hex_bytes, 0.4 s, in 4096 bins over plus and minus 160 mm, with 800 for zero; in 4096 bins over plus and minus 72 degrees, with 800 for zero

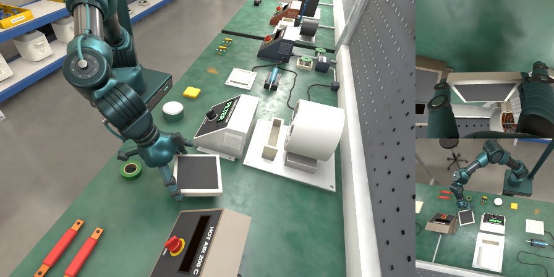R -58 523 385, 42 91 3, -4 -1 100, 126, tips 0 -74 145, 35 88 141, 12 72 147, -12 71 147, -35 89 140. Camera 593, 3 71 70, 100 -4 0

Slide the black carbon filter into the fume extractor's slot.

73E81D6EF80E7EF8381D6800800800800800800800800800800800800800800800
